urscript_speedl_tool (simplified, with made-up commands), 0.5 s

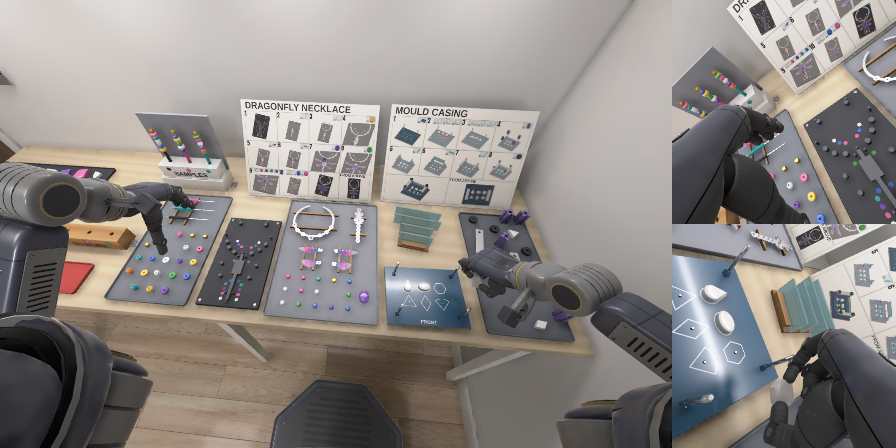R 337 587 272, 14 99 9, -52 0 85, 11, tips 18 28 107, 18 64 108, 6 44 63, -10 42 56, -22 41 51. L -333 434 329, 0 100 0, -9 0 -100, 96, tips 15 12 123, 21 -106 124, 4 -106 125, -13 -107 122, -28 -104 102. Base. Camera 664, 0 79 61, 100 0 0

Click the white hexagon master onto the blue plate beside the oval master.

right: speedl(in_tool([0.095, 0.082, 0.078, -0.10, 0.01, -0.65]), a=5)
right: rq_move(255)
right: set_thumb([0.000, 0.000, 0.000])
right: set_index([0.000, 0.000, 0.000])
right: set_middle([0.000, 0.000, 0.000])
right: set_ring([0.000, 0.000, 0.000])
right: set_little([0.000, 0.000, 0.000])
left: speedl(in_tool([-0.001, 0.000, 0.000, 0.00, 0.00, 0.00]), a=5)
left: rq_move(0)
left: set_thumb([0.000, 0.000, 0.000])
left: set_index([0.000, 0.000, 0.000])
left: set_middle([0.000, 0.000, 0.000])
left: set_ring([0.000, 0.000, 0.000])
left: set_little([0.000, 0.000, 0.000])
set_base([0.000, 0.000, 0.000])
